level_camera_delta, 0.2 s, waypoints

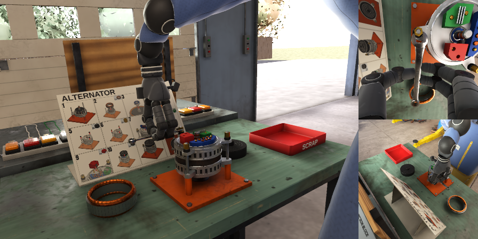R -75 247 736, 2 100 -5, 52 -5 -85, 8, tips 0 -17 158, 15 14 159, -15 13 159. Base. Camera 1207, -1 26 97, 100 6 0

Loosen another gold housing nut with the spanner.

R496500496500500500492t500511495i500490495m500491494 B500500500
